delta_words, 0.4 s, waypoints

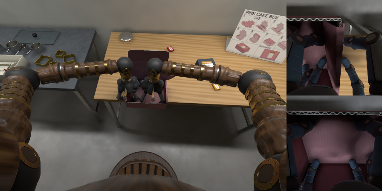R 56 790 466, -1 100 1, -68 -1 73, 140, tips 0 -80 178, 79 0 179, 0 80 179, -79 0 179. L -92 790 472, 0 100 0, -74 0 -67, 66, tips 0 42 177, 43 -1 177, 1 -43 177, -40 0 176. Base. Camera 810, 0 86 51, 100 0 0

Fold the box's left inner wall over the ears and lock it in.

R right 3 down 17 near 1 tipaway 0 open 1t500500500i489501501m500500500r504499502 L left 3 up 1 away 1 tipaway 0 close 20t500493499i487501497m499513497r510500498 B500500500
